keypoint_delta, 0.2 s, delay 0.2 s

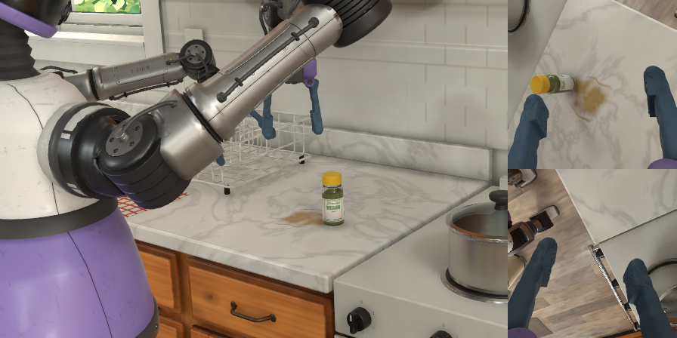R 45 346 1427, 0 100 0, 99 0 15, 72. L -44 425 1627, 42 76 -49, -91 39 -17, 100. Camera 593, -2 28 96, 100 6 0

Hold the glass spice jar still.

R526519557521500575478500427 L507551504568453452534456537
